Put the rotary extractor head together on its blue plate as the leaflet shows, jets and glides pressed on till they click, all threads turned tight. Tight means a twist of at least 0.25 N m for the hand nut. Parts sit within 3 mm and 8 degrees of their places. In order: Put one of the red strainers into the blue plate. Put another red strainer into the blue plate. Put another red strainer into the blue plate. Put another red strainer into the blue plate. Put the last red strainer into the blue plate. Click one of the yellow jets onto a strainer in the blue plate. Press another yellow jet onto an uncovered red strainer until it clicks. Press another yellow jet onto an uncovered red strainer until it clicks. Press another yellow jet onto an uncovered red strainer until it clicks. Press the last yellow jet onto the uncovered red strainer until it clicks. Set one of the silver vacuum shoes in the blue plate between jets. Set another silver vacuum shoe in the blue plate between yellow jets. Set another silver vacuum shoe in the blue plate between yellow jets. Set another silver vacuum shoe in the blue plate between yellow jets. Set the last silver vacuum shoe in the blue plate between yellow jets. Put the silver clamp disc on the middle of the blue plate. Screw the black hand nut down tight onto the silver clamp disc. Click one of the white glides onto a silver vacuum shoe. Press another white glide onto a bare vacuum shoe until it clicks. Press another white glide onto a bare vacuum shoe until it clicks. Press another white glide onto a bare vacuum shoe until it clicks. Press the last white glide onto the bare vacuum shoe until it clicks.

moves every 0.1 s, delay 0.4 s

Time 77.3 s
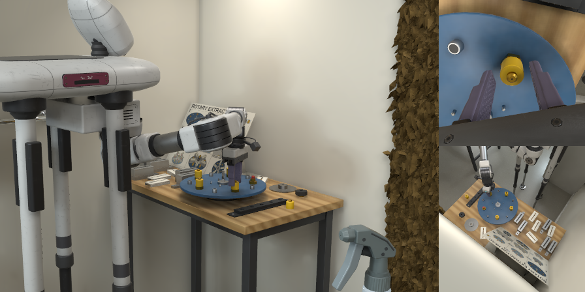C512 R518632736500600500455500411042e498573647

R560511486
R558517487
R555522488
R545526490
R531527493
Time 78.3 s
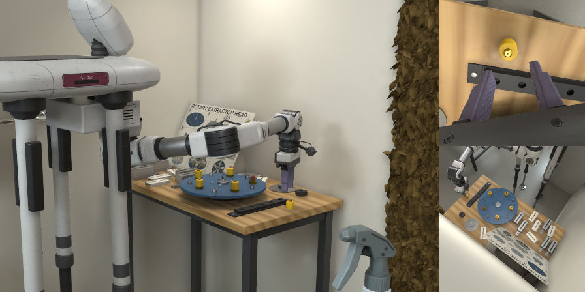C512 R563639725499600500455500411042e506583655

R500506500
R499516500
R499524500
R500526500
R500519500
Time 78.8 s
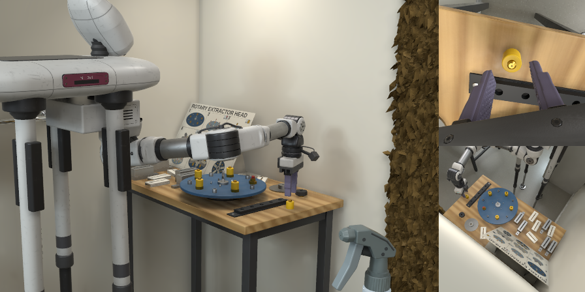C512 R564641725499600500455500411042e506584655

R500509500
hold
hold
R500500500500500500460
R500500501500500500460
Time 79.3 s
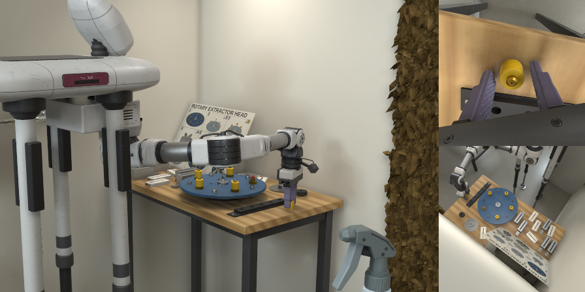C512 R564651725499600500455500411042e507589655

R500500501500500500460
R500500500
R500500499500500500466
hold
R499498501
R498488502
R496476505500500501500
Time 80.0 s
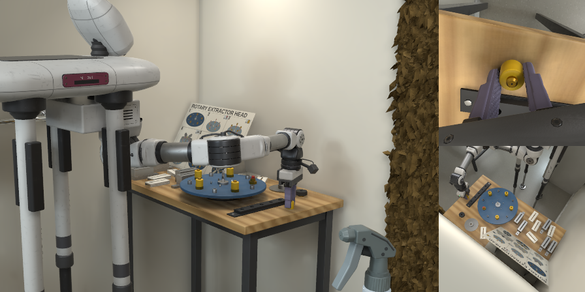C512 R564651725499600500455500411026e507589655

R488468516501500502500
R479466529502500503500
R472468537502500504500
R469472541502500505500
R467477544502500505500
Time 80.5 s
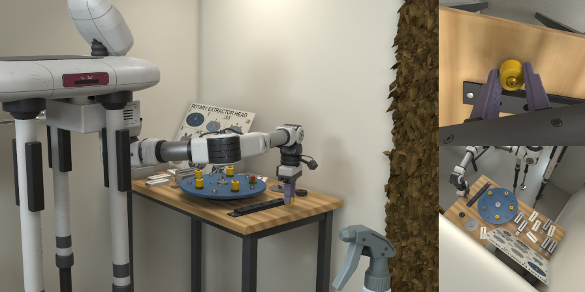C512 R563644727499600500455500411026e507585656

R466481545502500505500
R467487544502500504500
R470494540502500504500e506495523
R478505528
R488513515501500501500
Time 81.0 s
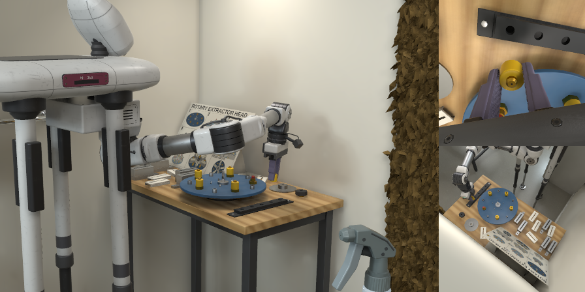C512 R547630747491600504455500411026e510579667

R496512506
hold
hold
hold
R499506500
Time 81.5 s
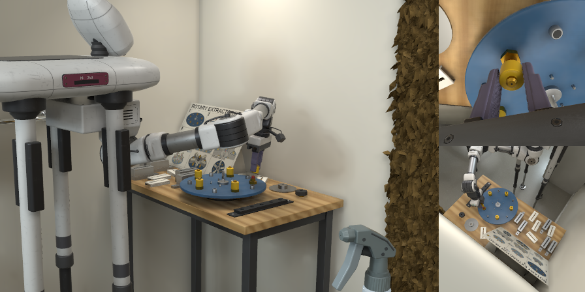C512 R536630762487599506455500411026e512579674

R498511500
R499512500
R500508501
R498504502
R496502504
R496502501
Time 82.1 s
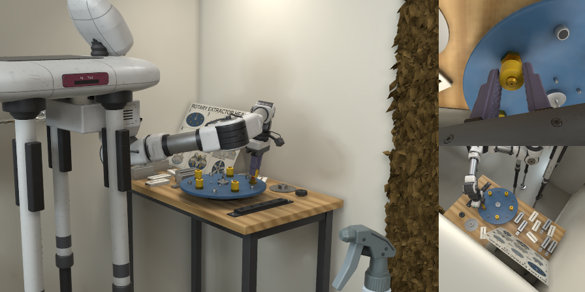C512 R535634763487599506455500411026e513581673

R496502499
hold
R498501501500500500500
R498502501498500497500
R499503501496500494500
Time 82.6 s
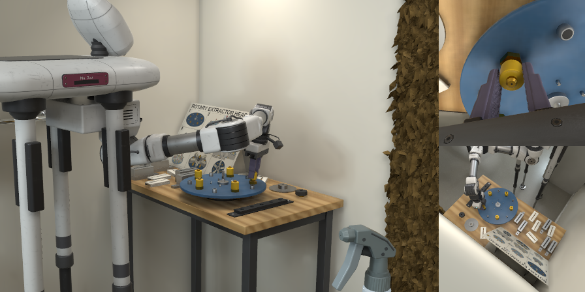C512 R534636763487599506455500411026e513581673

R500503500496499493500
R501503500496499493500
R501501500498500495500
hold
hold
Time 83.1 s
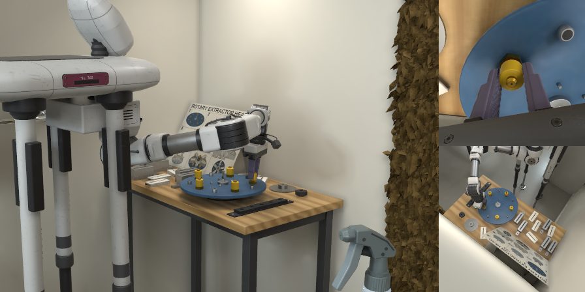C512 R534636763494600503455500411026e512579674

hold
R500505500
R500509500
R500510500
R500513500
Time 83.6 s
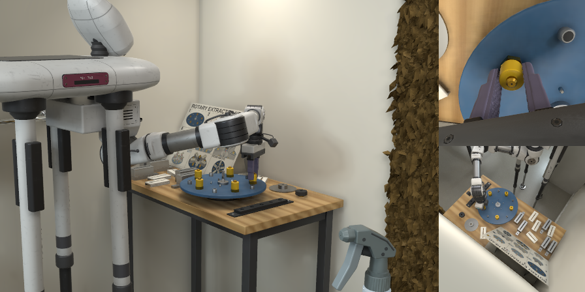C512 R534637763499600500455500411026e512577675

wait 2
R500508500
R500504500
R500501500
R500499500
hold
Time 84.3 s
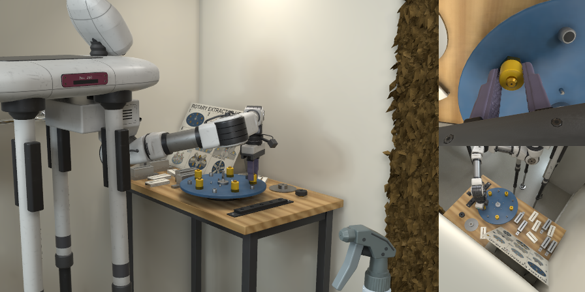C512 R534637763500600501455501411026e512578675

R500498500
hold
hold
R500500500500500500500
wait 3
R500500500500500500521
hold
hold
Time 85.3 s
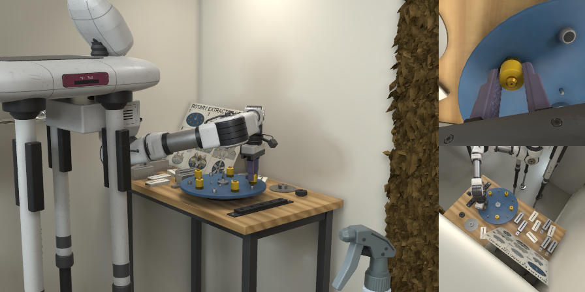C512 R534637763500600501455500411026e512578675

hold
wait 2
R499496501
R496487503499499500500
R489479508499496500500
R476480519500490500500
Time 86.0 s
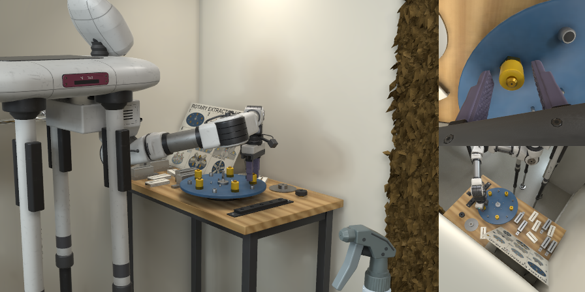C512 R534637763500600501455500411047e512578675

R464485529500484500500
R456491535500479501500
R454494537500475500500
R453496538500472500500
R453498538500470500500
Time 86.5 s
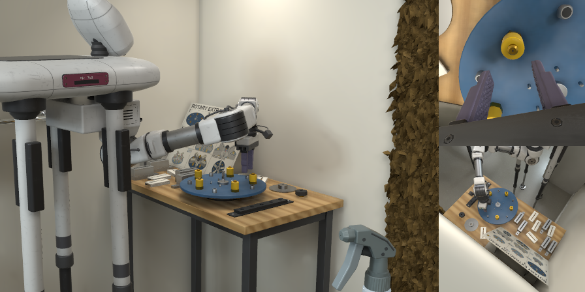C512 R525629770500600500467500406047e512573681

R453501538501470501500
R453503538501471501500
R453505538500472500500
R454507537500474500500
R455510536501478500500
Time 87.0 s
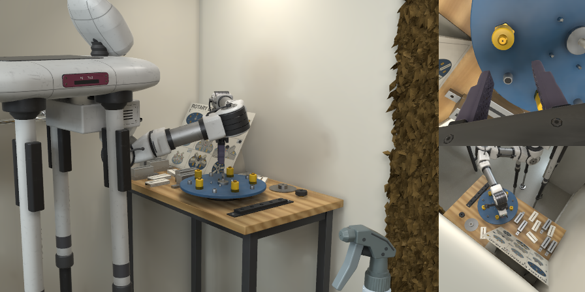C512 R501627790500600500517500401047e514574700

R460514532501484500500
R471517523500491500500
R483515514
R492508506501499501500
hold
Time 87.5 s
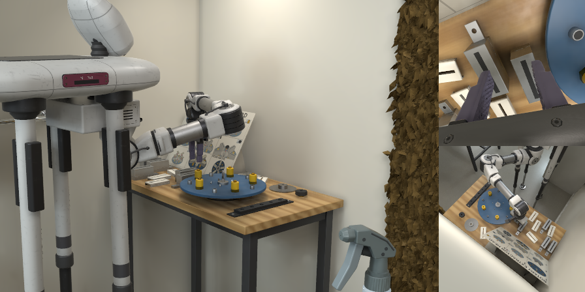C512 R477632809500600500556500417047e510577724

hold
hold
R500511499500497500500
R499522499500494500500
R499526499
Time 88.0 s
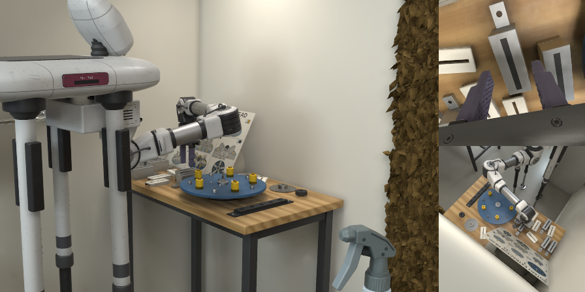C512 R472636813499600500559501419047e509579729

R500523500
R500514499
R500505500
hold
R500500500
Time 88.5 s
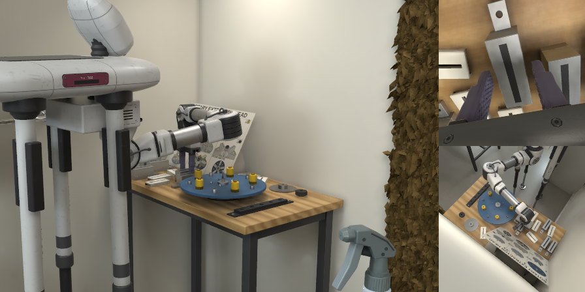C512 R472645812499600500563501423047e510584729

R500500500500500500460
R500500500500500500460
R500500500500500500460
hold
R500500500500500500460
R500500500500500500490
R500498500500500500490
R500487500500500500490
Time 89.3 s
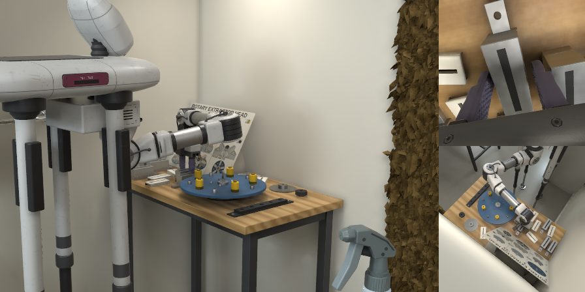C512 R472647812499600500563501423036e510585729

R501473498
R503462487500505499500
R504457474500510500500
R506461461500515500500
R508469452499518500500
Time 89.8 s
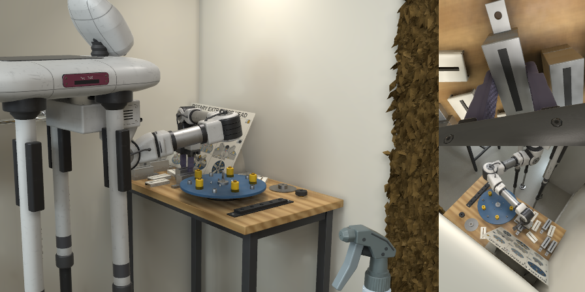C512 R472642812499600500563501423033e510582729

R509477447499520500500
R510483445499521500500
R510489443499521500500
R510496442499520501500
R510507445500517501500e494500439
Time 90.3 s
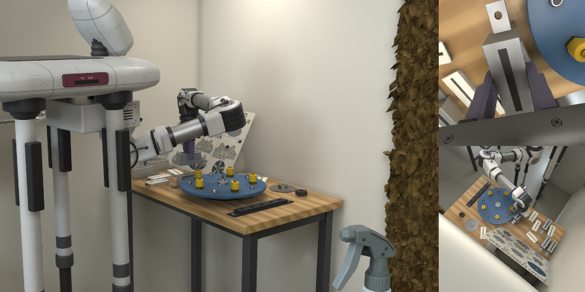C512 R476624792500600501540501409033e512571709

R508516452500514501500
R505521468499508500500
R502521485499503500500
R501514495
hold
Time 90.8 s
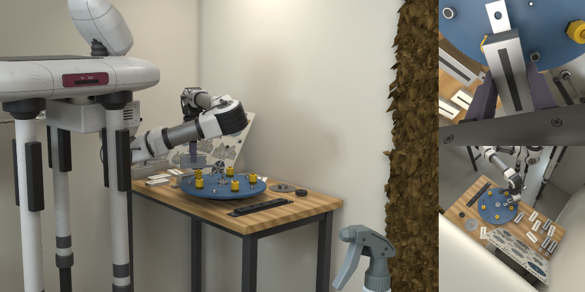C512 R481624764499600501509501400033e510570678

hold
hold
hold
R500501500
R500502499500501500500
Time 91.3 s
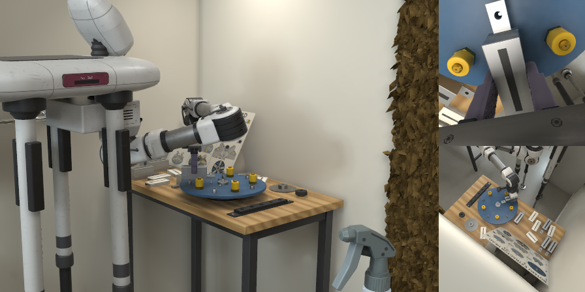C512 R481630760499600500506500400033e510572674

R499504499
R500504500
R500505500
R500505500
R500505500
R500504500
R500504500
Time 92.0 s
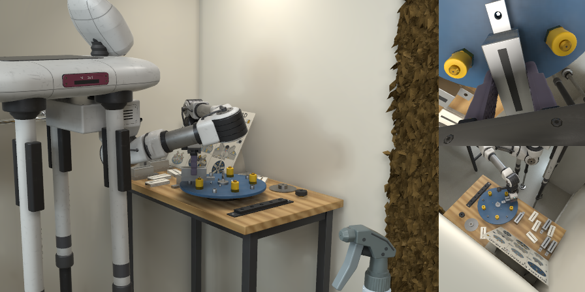C512 R481632760499600500505500400033e511573674

R500504500
hold
hold
R500500500
hold
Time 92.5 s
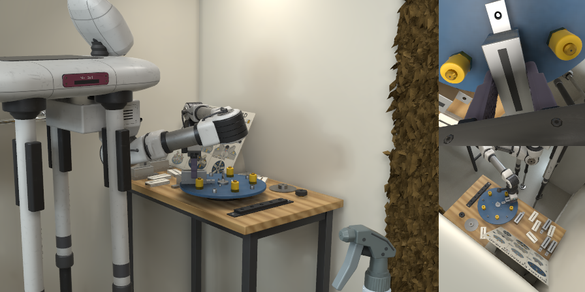C512 R481635760499600500506500400033e511575674

R500500500500500500510
R500500500500500500508
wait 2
R500498500
R500487500
R500476501
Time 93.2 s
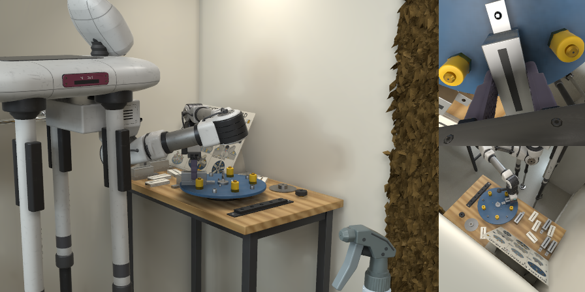C512 R481635760499600500505500400044e511575674

R499473505500498500500
R497476512500495500500
R495486527500487500500
R492496541500480500500
R490506549500474500500
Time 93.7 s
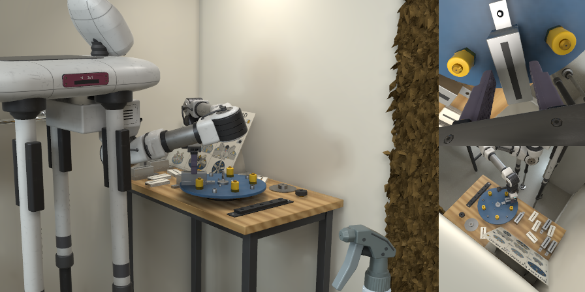C512 R481627760499600500506500400041e510571674

R490512551500471500500
R491517549501471500500
R492521545501475500500
R494523532501484500500
R496521519501492500500
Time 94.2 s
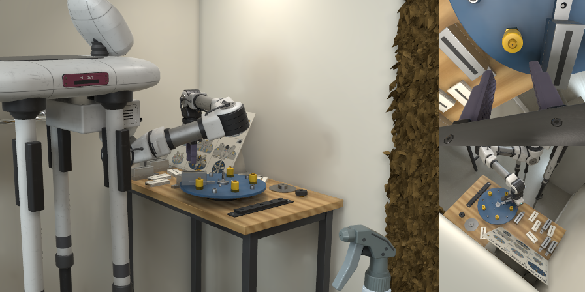C512 R477626781499600500542500409041e514573698

R499512508501497500500
R500505503
hold
R500500500
R500501500
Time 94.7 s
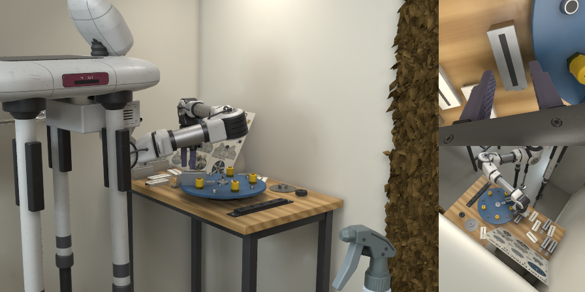C512 R474636795499600500564501423041e514580713

R500510500
R500520500
R500525501
R500524501
R500515500
hold
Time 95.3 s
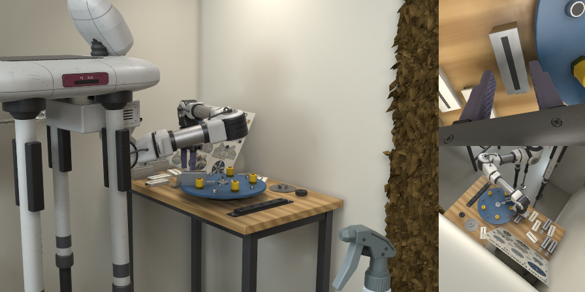C512 R474639796499600500564501423041e514582713

hold
hold
R500500500500500500460
hold
hold
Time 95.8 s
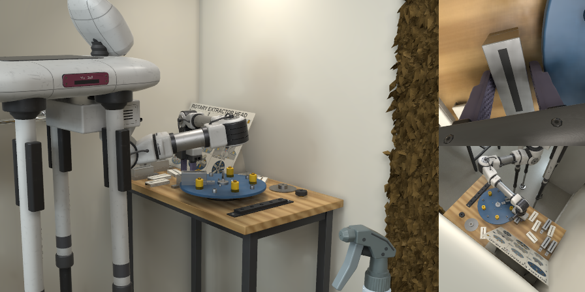C512 R474647796499600500564501423041e515585714

hold
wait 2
R500492500
R500478500
R506462498
R516452494
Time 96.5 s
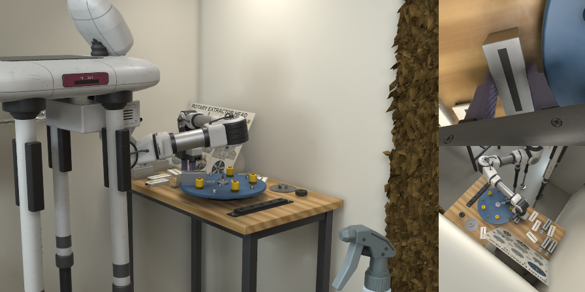C512 R474647796499600500564501423033e515585714

R530454490
R543462486
R552473483499501499500
R556481481
R558488481
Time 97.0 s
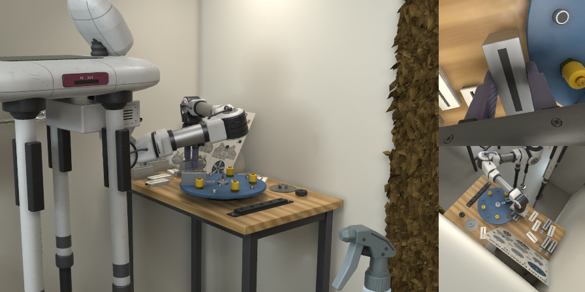C512 R481628794499600501564501423033e514577709

R559495480500500500500
R557504481
R554515482
R542523486
R524526492
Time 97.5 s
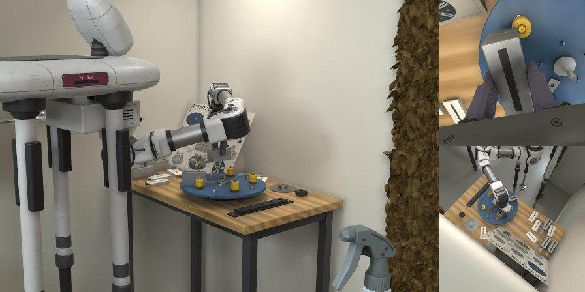C512 R510619784499600500564501423033e515576694

R509520497
R502510500
hold
hold
hold
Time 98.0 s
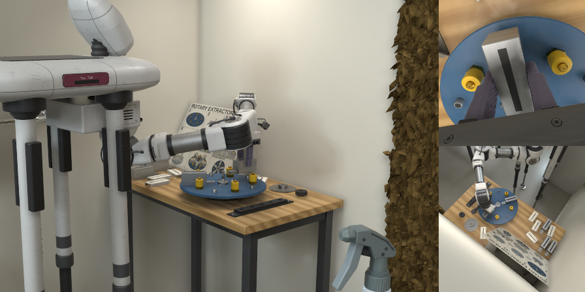C512 R528630778499600500564501423033e516583688

hold
R499499500
R499501500
R499502500
R499504500
R500505500
R500505500
R500504500
R500504500
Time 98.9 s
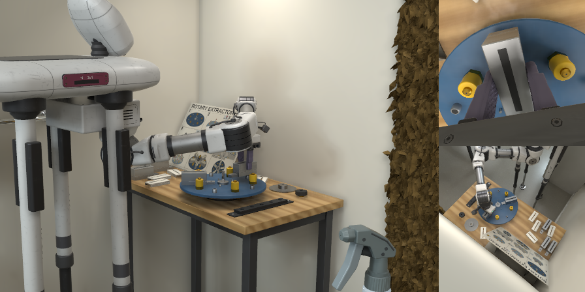C512 R528631778499600500564501423033e516584688

R500505500
R500505500
R500505500
hold
hold
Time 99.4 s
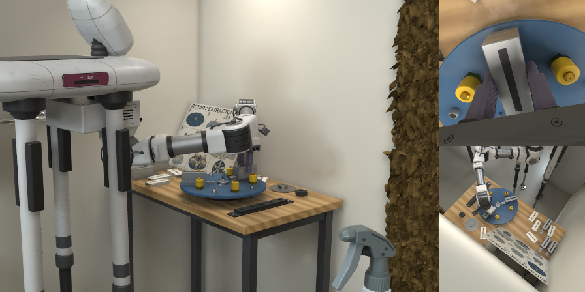C512 R528634778499600500564501423033e516585688

hold
R500500500500500499510
R500500500500500500508
R500500500500500500500
hold
R500492500
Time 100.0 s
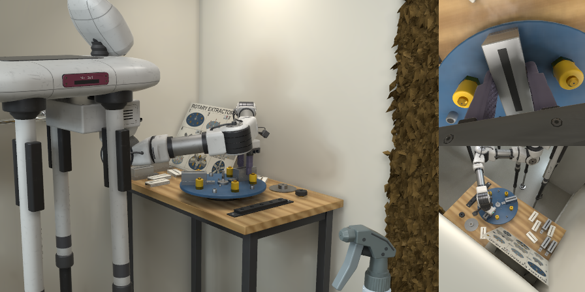C512 R528636778499600500564500423033e516586688

R500479500
R496471503
R489472509
R477478519
R465486529500501500500
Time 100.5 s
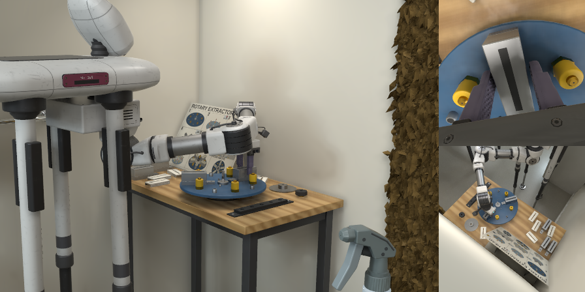C512 R528634778500600500564500423041e516584688

R455492536
R452496539500501500500
R451499540500501500500
R451501540500501500500
R451502540500501500500
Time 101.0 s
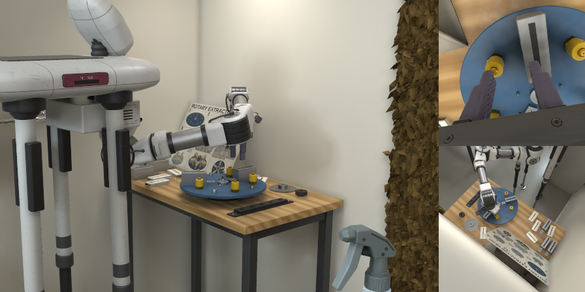C512 R516622787500600500563500422041e515578700

R452503540500502501500
R452504539
R452505539501501500500
R452506540501501500500
R452507540
